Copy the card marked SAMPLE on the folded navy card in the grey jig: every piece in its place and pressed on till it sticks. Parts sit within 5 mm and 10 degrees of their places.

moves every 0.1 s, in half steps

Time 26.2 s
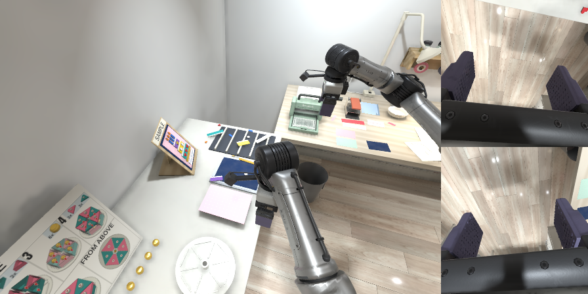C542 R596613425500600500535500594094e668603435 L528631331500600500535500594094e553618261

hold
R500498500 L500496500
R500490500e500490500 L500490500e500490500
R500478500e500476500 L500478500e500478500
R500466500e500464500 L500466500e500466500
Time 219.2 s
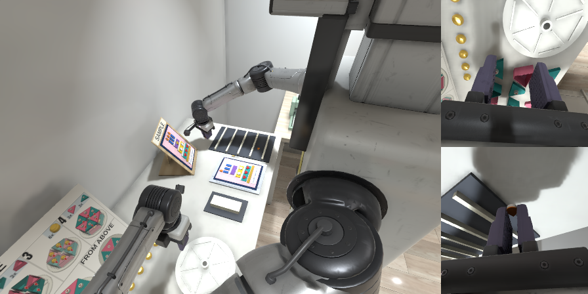C542 R478682473513598516424499565011e545599467 L464649318500600500594500466044e449594238

R528496433498412499500e532482518
R531500423500400500500e533486516
R532502418500396500500e530486514
R534502417498394499500
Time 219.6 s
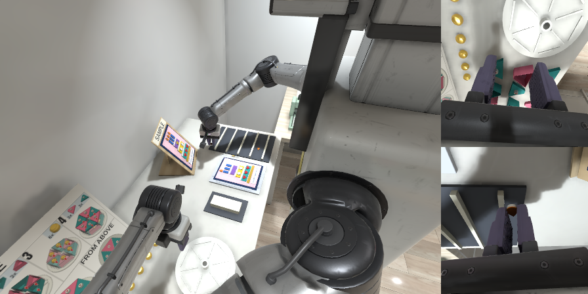C542 R484681458500598521400500503011e551595471 L464649318500600500594500466044e449594238

R533500414498394499500
R533500414498394499500
R533500414499394502500
R531504423499402502500e505490504
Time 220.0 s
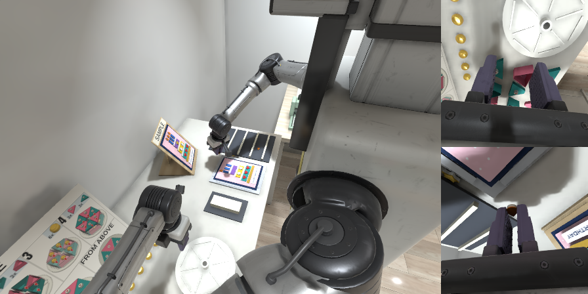C542 R491681440486598516426500433011e555594472 L464649318500600500594500466044e449594238

R527508432498416499500
R519512451498440499500
R512512469498462499500
R507508488500482500500
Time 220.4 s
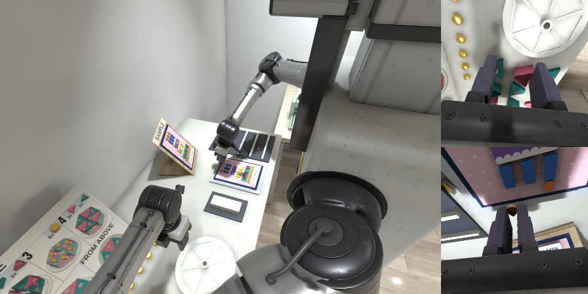C542 R495683430481598507463500407011e555593472 L464649318500600500594500466044e449594238

R501502496
hold
hold
R500506500500498500500
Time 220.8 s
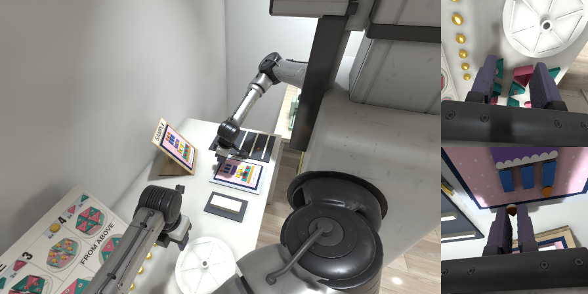C542 R496684429480598507466500406011e554593472 L464649318500600500594500466044e449594238

R500510500500496500500
R501518498
R500522500500498500500
R500522500
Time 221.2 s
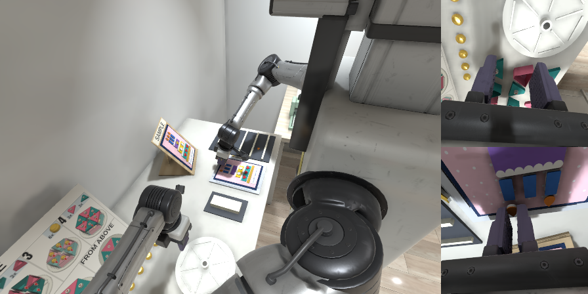C542 R496688429480598507468500405011e554595472 L464649318500600500594500466044e449594238

R500516500
R500512500
R500508500
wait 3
R500504500500500500514
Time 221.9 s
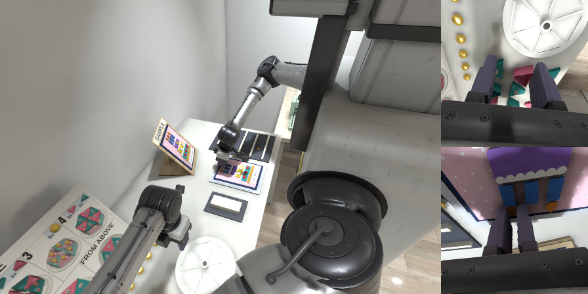C542 R496689429480598507468500405011e553596471 L464649318500600500594500466044e449594238

R500504500500500500505
hold
hold
hold
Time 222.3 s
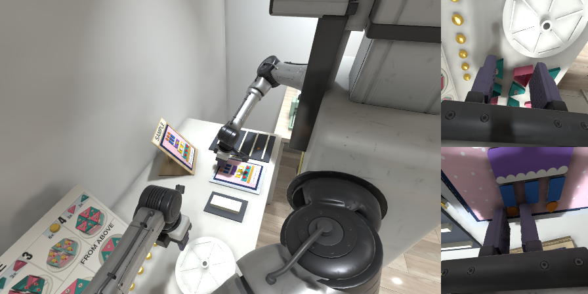C542 R496689429481598506468500405016e553596471 L464649318500600500594500466044e449594238

hold
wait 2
R500492500
R503478500
R507464503499508502500
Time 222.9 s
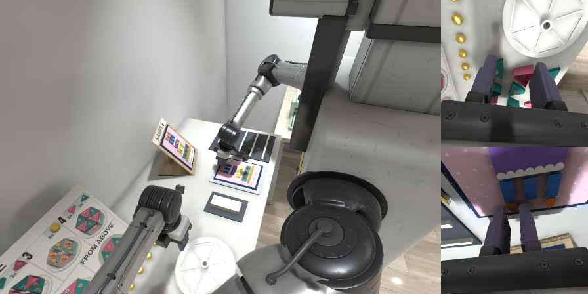C542 R496687429480598507468500405016e554595472 L464649318500600500594500466044e449594238

R518460512497518500505
R543470527494542501500
R571486542492568501500
R597498555487590500500
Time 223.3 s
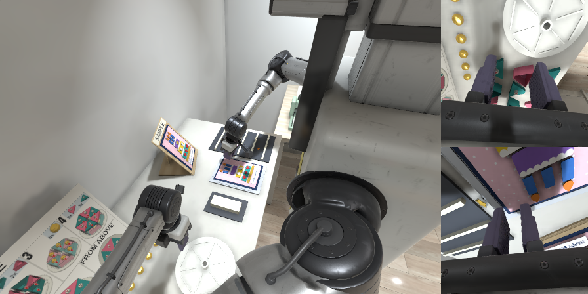C542 R507681435482598508436495423021e565592475 L464649318500600500594500466044e449594238

R611500563487602497500
R615498567484608495500
R617498566483610492500
R610500561483604489500
